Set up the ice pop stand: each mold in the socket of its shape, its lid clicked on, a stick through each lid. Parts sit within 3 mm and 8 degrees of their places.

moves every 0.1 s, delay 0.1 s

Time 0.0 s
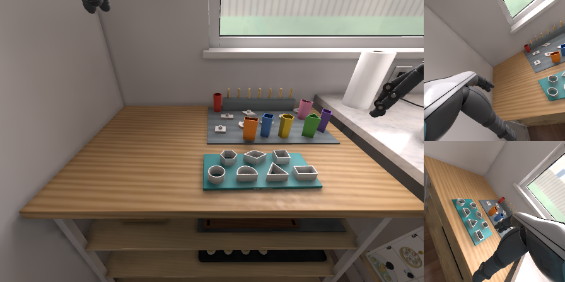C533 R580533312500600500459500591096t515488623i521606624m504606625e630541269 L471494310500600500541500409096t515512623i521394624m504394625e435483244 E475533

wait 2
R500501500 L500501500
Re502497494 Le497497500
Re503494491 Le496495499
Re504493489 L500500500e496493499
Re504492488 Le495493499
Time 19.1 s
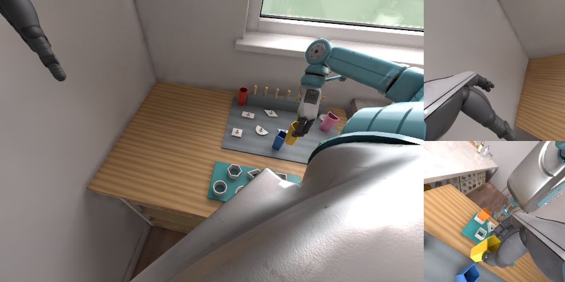C554 R571617348500600501467501406034t515521624i521571625m504571625e606556312 L434540323500600500564500423096t515512623i521394624m504394625e405518252 E460554

R451506481499496501500
R455506482500497501500
R458506483500498501500e486509513
R456507483500497501500e481534507
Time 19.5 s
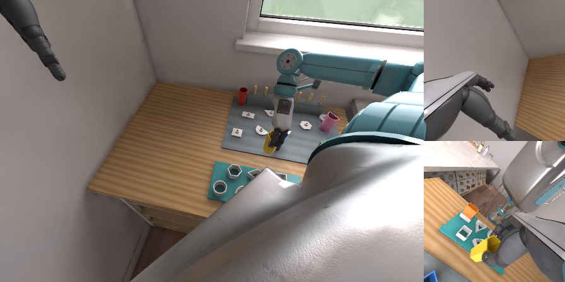C554 R550619340501600500473501404034t515521624i521571625m504571625e602552319 L434540323500600500564500423096t515512623i521394624m504394625e406518252 E460554

R452510482500496502500
R452515483500496501500
R457520484500497501500
R471525489500498501500
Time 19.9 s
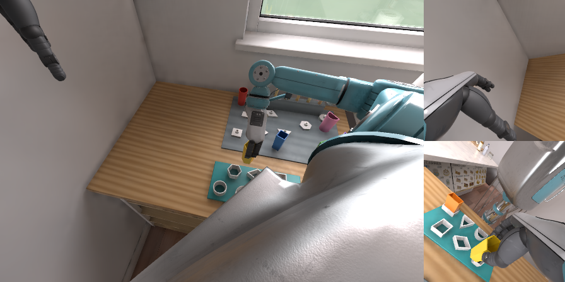C554 R531624332500600500478500402034t515521624i521571625m504571625e592569322 L434540323500600500564500423096t515512623i521394624m504394625e405518252 E460554

R486527494
R495517498500499500500
hold
hold
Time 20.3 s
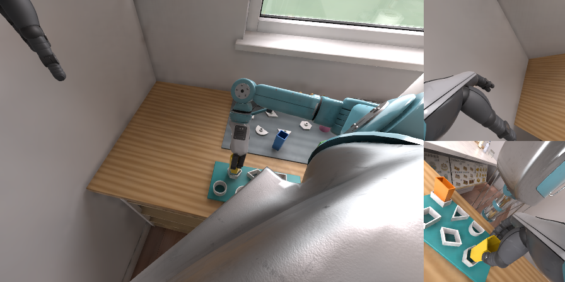C554 R522633329500600500480500402034t515521624i521571625m504571625e584578321 L434540323500600500564500423096t515512623i521394624m504394625e405518252 E460554

R501502500
R501510501
R502518501501499500500
R501520500
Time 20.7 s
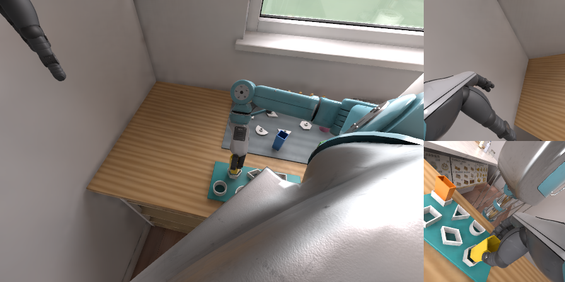C554 R523635330500600500480500402034t515521624i521571625m504571625e584579321 L434540323500600500564500423096t515512623i521394624m504394625e405518252 E460554

R500518500t501518496m501495499
R500511500
hold
hold
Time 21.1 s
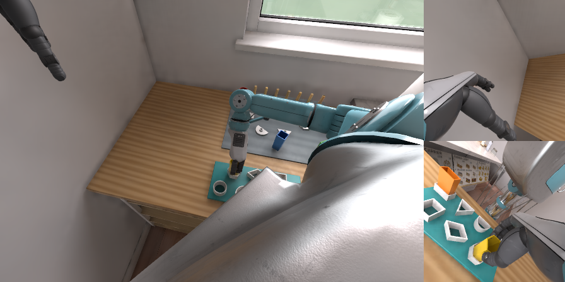C554 R523642330500600501481501402034t515521624i521571625m504571625e583581320 L434540323500600500564500423096t515512623i521394624m504394625e405518252 E460554

R500500500
hold
hold
hold
R500500500
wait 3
Rt501513497i500492498m500496499
Rt500504500i500498500m500499500
Rt500499500i500501500m500501500
Rt500499500i500501500m500502500
Rt500498500i500502500m500502500
Rt500498500i500502500m500503500
Rt500496500i500505500m500505500
Rt500497500
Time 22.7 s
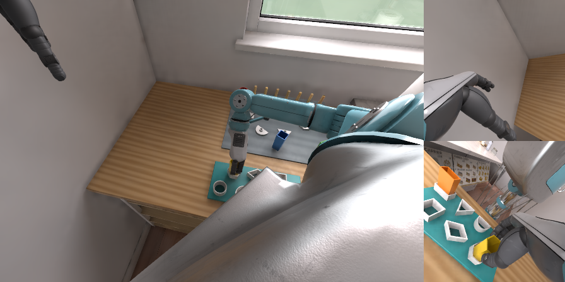C554 R523642330500600501481501402039t515518624i521573625m504573625e583581320 L434540323500600500564500423096t515512623i521394624m504394625e405518252 E460554

hold
hold
R500497500t500499500i500502500m500502500
R502484501500502500500
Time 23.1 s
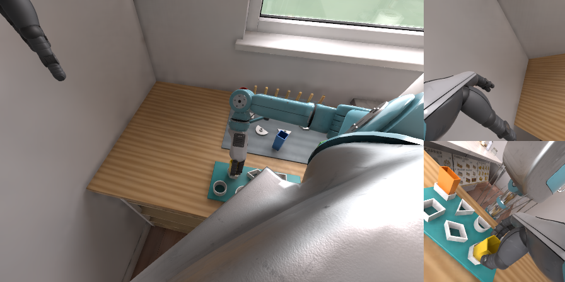C554 R523642330500600501481501402047t515515624i521577625m504578625e583581320 L434540323500600500564500423096t515512623i521394624m504394625e405518252 E460554

R506472504500504500500
R516467510499506500500
R527470517499509500500t500502500i500499500
R536482523499511500500t501506500i500497500m500498500
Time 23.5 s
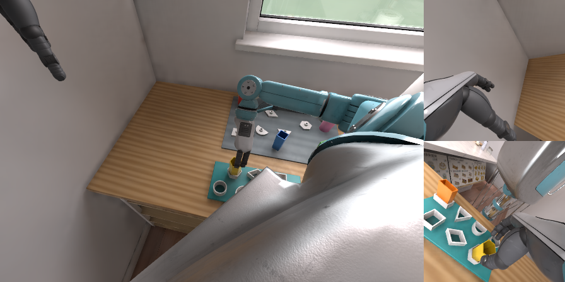C554 R528630333500600501474501403049t515515624i521579625m504580625e588575321 L434540323500600500564500423096t515512623i521394624m504394625e406518252 E460554

R540494526500513500500t500501500i500499500
R542502528500513500500i500499500
R543505528500513500500t500498500
R543506528500513500500
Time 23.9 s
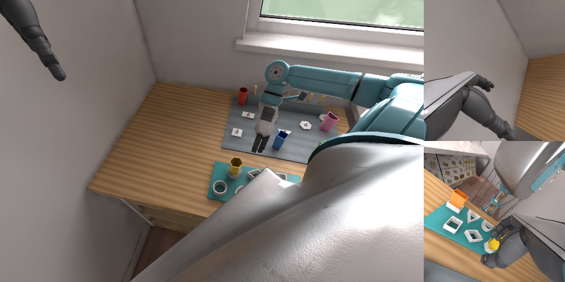C554 R543628342500600500459500409045t515517625i521577625m504578625e598561320 L434540323500600500564500423096t515512623i521394624m504394625e405518252 E460554

R542507528500513499500
R541507527500513499500
R539509525500512500500
R531512520500509500500
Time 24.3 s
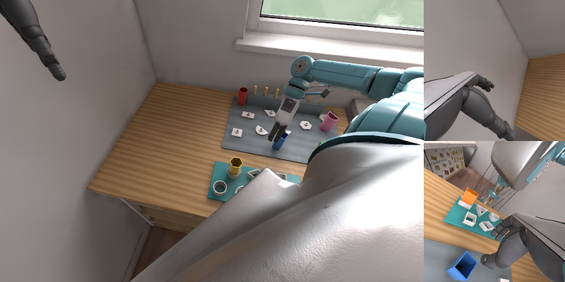C554 R563631355500600500440500420046t515516625i521577625m504578625e601557318 L434540323500600500564500423096t515512623i521394624m504394625e405518252 E460554

R521514514500506499500
R510510507
R503504502501501499500
hold
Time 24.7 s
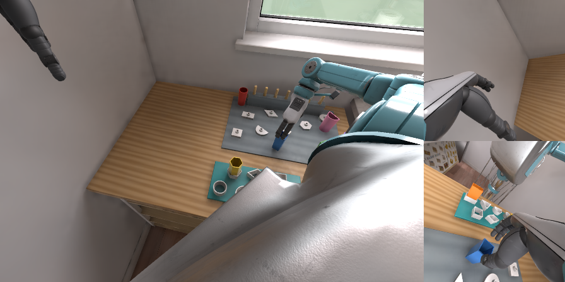C554 R571635360500600500434499425046t515516625i521577625m504578625e599561318 L434540323500600500564500423096t515512623i521394624m504394625e405518252 E460554

hold
R499508500
R499516500t500503500i500497500m500497500
R499518500t500509500i500492500m500492500
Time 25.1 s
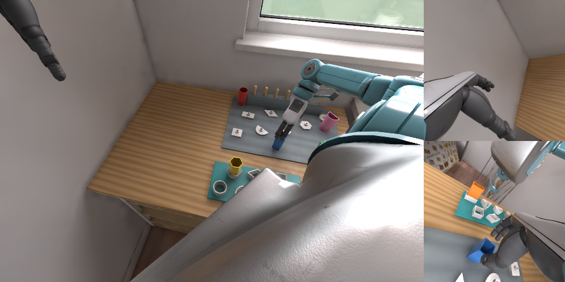C554 R571637360500600500434500425046t515516625i521577625m504578625e599562318 L434540323500600500564500423096t515512623i521394624m504394625e405518252 E460554

R500516500t500502500i500499500m500499500
R501510500t500508498i500495499m500498499
R500503500t500503500i500496500m500496500
Rt500504500m500495500
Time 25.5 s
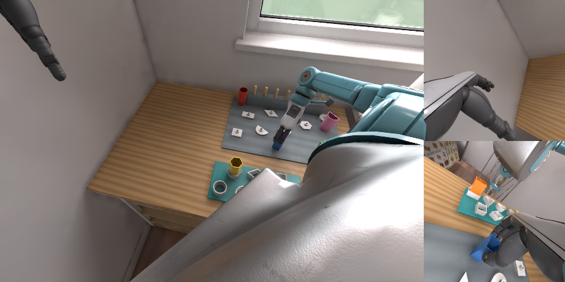C554 R571643360500600500434500425035t515523624i521572625m504574625e597567318 L434540323500600500564500423096t515512623i521394624m504394625e405518252 E460554

Rt500497500i500501500
R500499499t500504499i500498499m500500499
R499492490500496500500t501512497i500494498m500499499
R497484479500492500500t502519496i499489498m500497499
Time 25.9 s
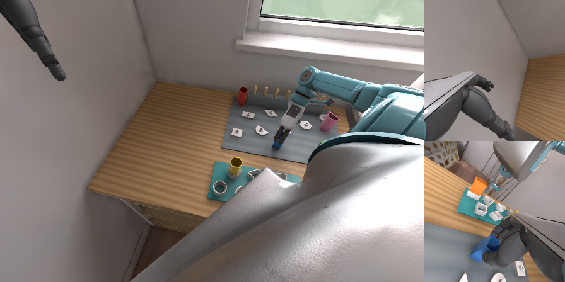C554 R571642359500600500434500425033t515522624i521570625m504571625e597566318 L434540323500600500564500423096t515512623i521394624m504394625e405518252 E460554

R495482467499488500500i499489498m500495499e521474489
R493483460499486501500i499488497m500494498e520482484
R492485457499484501500t501516496i500487497m500493498e518491479
R493485455499483501500
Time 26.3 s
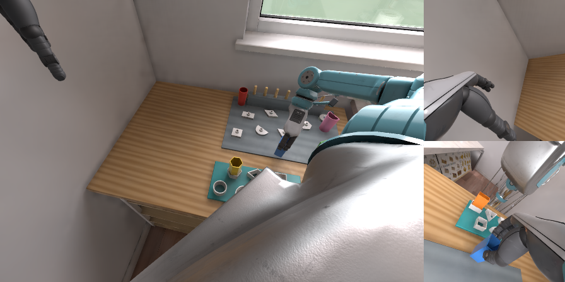C554 R569636347500600500446500416030t515525624i521570625m504571625e605557313 L434540323500600500564500423096t515512623i521394624m504394625e405518252 E460554

R493487453499484501500
R493490454499484500500
R494499463499486500500e506512480
R496510474499490501500e501514487
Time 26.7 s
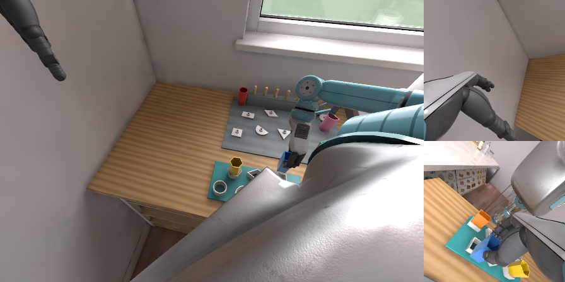C554 R565630326499600500471500404030t515525624i521570625m504570625e611558303 L434540323500600500564500423096t515512623i521394624m504394625e405518252 E460554

R498511487499495501500
hold
hold
R499500499
hold
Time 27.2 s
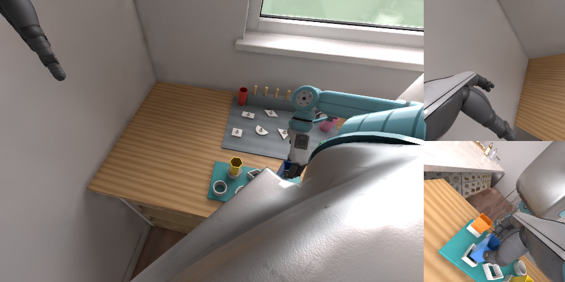C554 R564633321499600499478499403030t515525624i521570625m504570625e611561299 L434540323500600500564500423096t515512623i521394624m504394625e405518252 E460554

R500501500
R500508501499500499500
R500516501499499498500
R500520501499499498500
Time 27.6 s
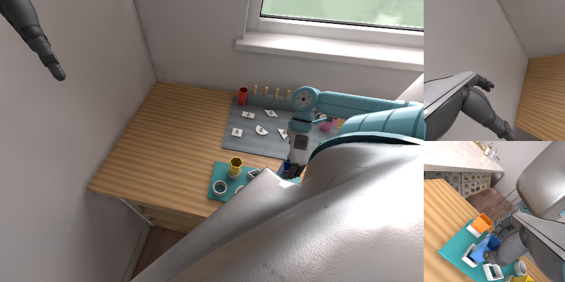C554 R564635321499600499478498403030t515525624i521570625m504570625e611561300 L434540323500600500564500423096t515512623i521394624m504394625e405518252 E460554

R500519500
R501512500
hold
R500501500
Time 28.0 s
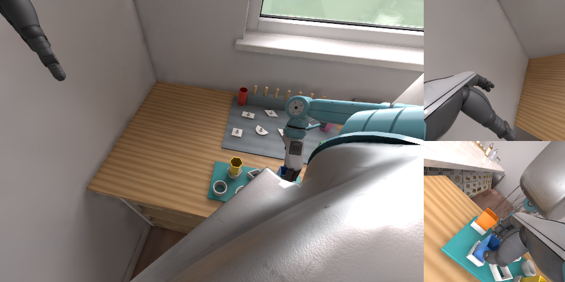C554 R564642321501600497478498402030t515525624i521570625m504570625e609563303 L434540323500600500564500423096t515512623i521394624m504394625e405518252 E460554

hold
Rt501514497i499490498m500495499
Rt500506499i500496499m500498500
Rt500499500i500501500m500501500
Rt500499500
Rt500498500i500502500m500502500
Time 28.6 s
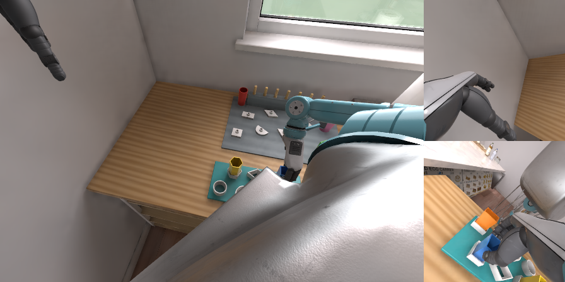C554 R564642321501600498478498402032t515524624i521571625m504571625e609563303 L434540323500600500564500423096t515512623i521394624m504394625e405518252 E460554

Rt500498500i500502500m500502500
Rt500496500i500504500m500504500
Rt500497500i500503500m500503500
Rt500497500m500501500
hold
